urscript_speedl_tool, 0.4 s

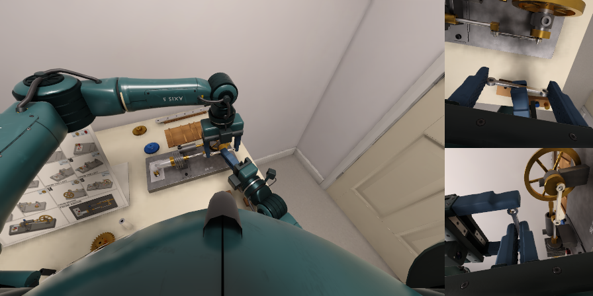R 7 422 331, -58 -7 81, -1 100 8, 5. L 0 420 343, 0 100 -3, 96 0 27, 84. Base. Head 0 50. Camera 560, 0 77 64, 100 0 0

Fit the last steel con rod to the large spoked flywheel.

speedl(in_tool([0.000, 0.000, 0.000, 0.00, 0.01, -0.01]), a=5) # right
rq_move(214) # right
speedl(in_tool([0.000, 0.000, 0.000, 0.00, 0.00, 0.00]), a=5) # left
rq_move(84) # left
set_base([0.000, 0.000, 0.000])
set_head([0.00, 0.00])
